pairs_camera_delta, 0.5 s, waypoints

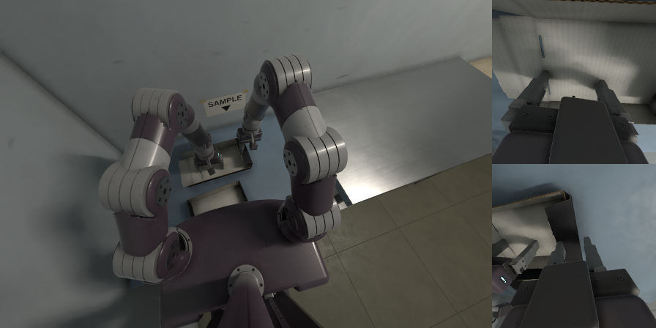R 1 -74 825, -13 50 86, 94 -21 26, 38. L -164 17 845, 0 46 89, 99 -15 8, 94. Base. Camera 771, 0 -46 -89

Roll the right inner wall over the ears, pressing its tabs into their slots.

R: position x=-2 y=+1 z=+4 rotation rx=-0.5 ry=-1.9 rz=+0.9 grip=+4 | L: position x=-2 y=+5 z=+9 rotation rx=-0.2 ry=-0.5 rz=+0.5 grip=+1 | base forward=+0 left=+0 turn_left=+0.0
